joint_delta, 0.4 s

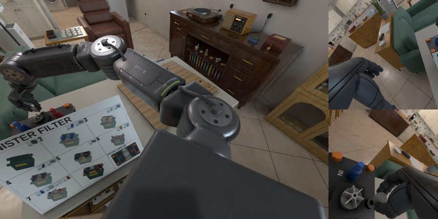R joints 96 22 -103 56 98 -47 4, 705 -104 1021, 0 0 -100, 87 50 0, 16, tips 11 24 104, 19 51 105, 6 53 106, -9 36 47, -18 36 43. L joints -19 135 37 105 108 -59 44, 514 244 1244, 0 0 -100, -100 0 0, 81, tips 13 10 103, 18 -89 104, 3 -90 105, -11 -90 102, -24 -88 86. Torso joints 745. Base. Head -63 52. Camera 89 -67 1409, 28 -55 -78, -89 -45 0

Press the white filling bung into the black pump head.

R501504500504499500500484t503520493i498490496m500489496r500500500l500500500 B500500500 E501500
